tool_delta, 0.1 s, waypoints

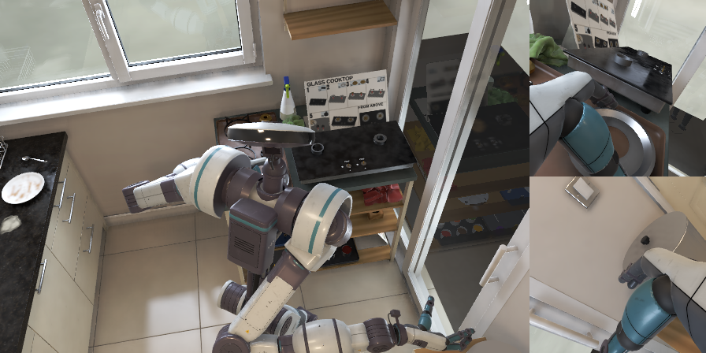R 477 1410 628, 71 17 68, 67 12 -73, 119, tips 21 -14 152, 30 130 154, 6 130 155. L -78 1637 1440, 65 61 -46, -64 11 -76, 119, tips 24 24 145, 29 -126 154, 6 -136 151. Base. Camera 1660, -6 74 67, 100 8 0

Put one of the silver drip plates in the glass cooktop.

R500499499500500500500t500500500i500500500m500500500 L526496479501500501498t499495502i500502501m500507503 B500500500
